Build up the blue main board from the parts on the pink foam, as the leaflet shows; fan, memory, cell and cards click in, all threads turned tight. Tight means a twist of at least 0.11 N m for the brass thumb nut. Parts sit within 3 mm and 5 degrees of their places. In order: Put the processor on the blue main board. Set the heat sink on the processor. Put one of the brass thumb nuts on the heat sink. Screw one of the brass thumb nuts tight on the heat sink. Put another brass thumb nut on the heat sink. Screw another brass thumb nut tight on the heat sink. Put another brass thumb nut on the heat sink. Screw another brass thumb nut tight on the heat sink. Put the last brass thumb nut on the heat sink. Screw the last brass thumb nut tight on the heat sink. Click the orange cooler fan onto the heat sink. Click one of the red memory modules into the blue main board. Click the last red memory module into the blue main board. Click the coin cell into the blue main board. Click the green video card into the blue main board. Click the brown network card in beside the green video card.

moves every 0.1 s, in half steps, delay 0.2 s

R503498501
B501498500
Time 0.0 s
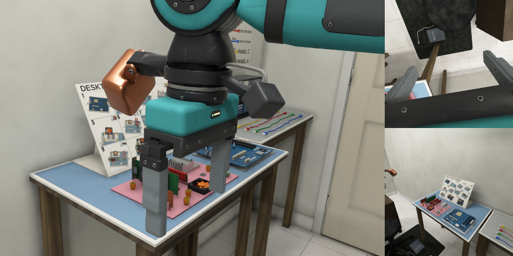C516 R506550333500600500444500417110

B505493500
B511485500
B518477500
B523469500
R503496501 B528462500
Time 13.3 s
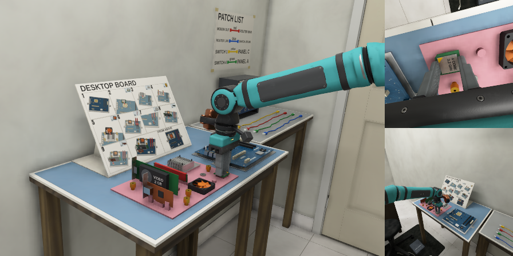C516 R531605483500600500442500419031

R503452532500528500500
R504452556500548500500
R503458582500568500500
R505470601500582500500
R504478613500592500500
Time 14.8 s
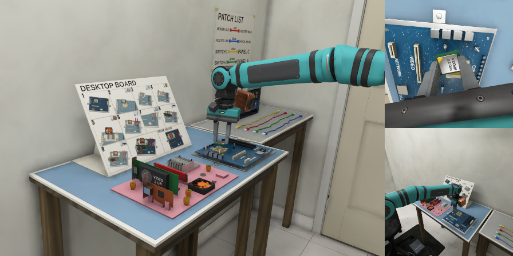C516 R533594531500600500409500541031

R502530520500518500500
hold
hold
hold
hold
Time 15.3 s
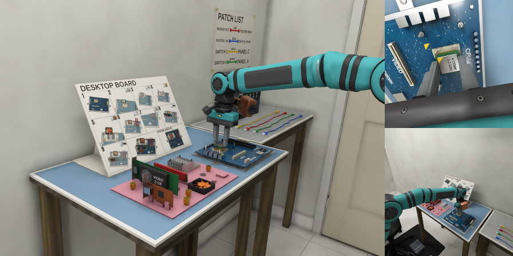C516 R533600537500600500418500558031

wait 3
R499496496
hold
hold
R501498497
R501502497
R502504496
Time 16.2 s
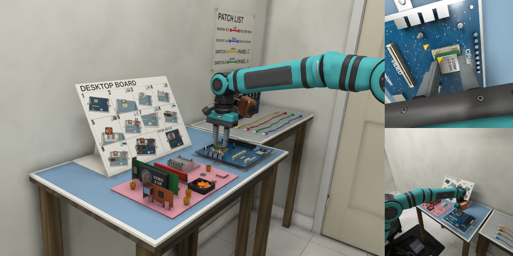C516 R533600537500600500419500558031

R502506496
R502506496
R503506498
R503508498
R502506499
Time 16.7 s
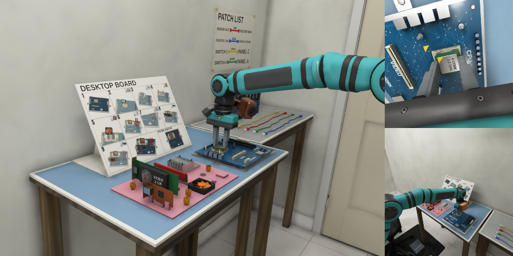C516 R533602537500600500419500558031

R501506497
hold
R501502497
hold
hold
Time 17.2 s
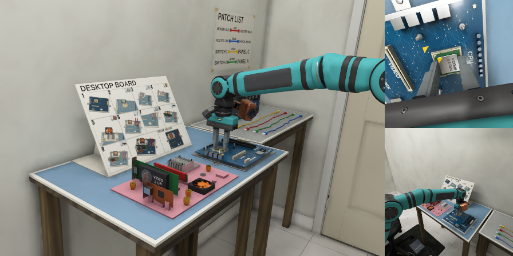C516 R533603537500600500419500558031

R501500497500502500511
hold
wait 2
R500492497
R499478496
R491458487
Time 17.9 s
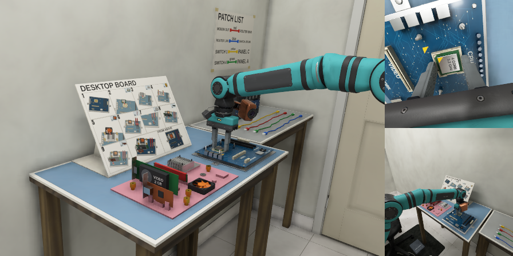C516 R533603537500600500419500559042

R478436472
R457430445
R431436414
R409452388
R395468371
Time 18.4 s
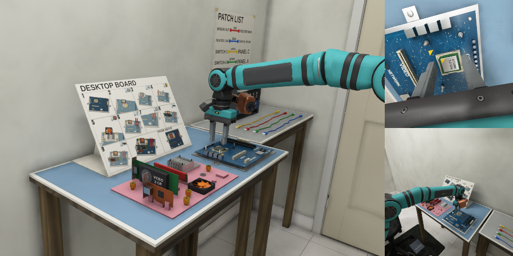C516 R528594531500600500419500559042

R391478364
R391486364500498500500
R399488373
R409490388
R428492412
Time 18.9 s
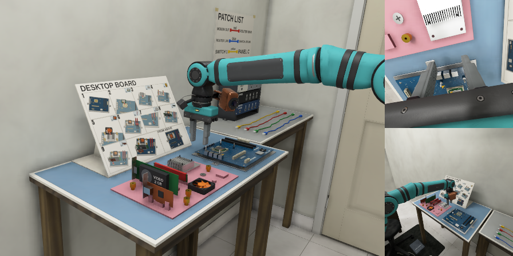C516 R510590509500600500419500559042

R450494435
R470494458
R485496477
hold
hold
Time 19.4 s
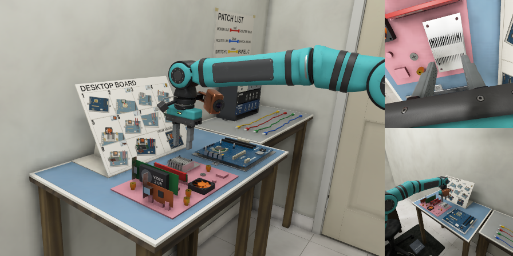C516 R498589494500600500419500558042

hold
hold
hold
R503496500
R504496502
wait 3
